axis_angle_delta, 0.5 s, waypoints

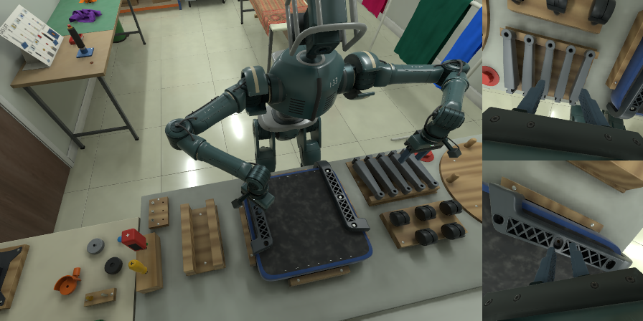R 412 -277 147, 1 0 -100, -79 -61 -1, 24. L 365 326 222, 0 0 -100, 1 -100 0, 60. Base. Camera 766 -377 968, -57 8 -82, 18 98 -3

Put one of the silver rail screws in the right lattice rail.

right position: -6.8 -18.3 -0.3; rotation: -0.11 0.17 -0.98 2.8
left position: 0.0 0.0 0.0
base: 0.0 0.0 0.0
